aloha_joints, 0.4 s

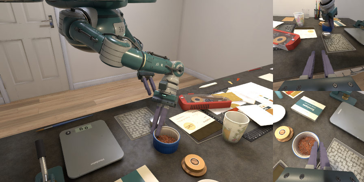R joints 74 31 -98 69 63 -100 -32, 370 -310 41, -14 -56 -82, -97 26 0, 7. L joints 22 39 -69 118 10 -30 -144, 303 -40 51, 48 -73 -48, -78 -61 15, 22. Torso joints 510. Camera 438 -775 433, -25 86 -45, 96 28 0
[0.376, 0.672, -1.204, 2.063, 0.175, -0.529, -2.507, 0.27, 1.290, 0.535, -1.709, 1.206, 1.100, -1.737, -0.567, 0.09, 0.510]

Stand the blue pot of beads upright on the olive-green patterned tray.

[0.376, 0.671, -1.204, 2.062, 0.175, -0.529, -2.507, 0.27, 1.326, 0.560, -1.694, 1.262, 1.118, -1.787, -0.565, 0.00, 0.510]
